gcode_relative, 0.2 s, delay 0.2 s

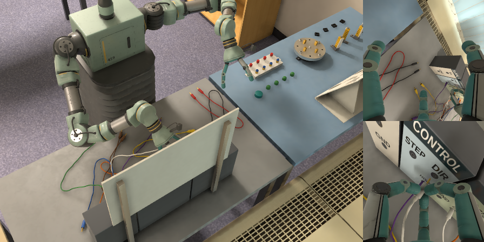R 622 -27 974, 69 24 -68, 31 -95 -2, 10, tips 0 -15 132, 9 5 132, -11 8 132. L 509 381 1099, 73 -9 -67, 67 -7 74, 142, tips 0 82 147, 71 -41 147, -71 -41 147. Base. Camera 1300 -538 2317, -49 37 -79, 57 82 3

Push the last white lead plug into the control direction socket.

T1 G91 G1 X3.2 Y-1.5 Z1.2 A0.0 B0.0 C0.0 S0.0
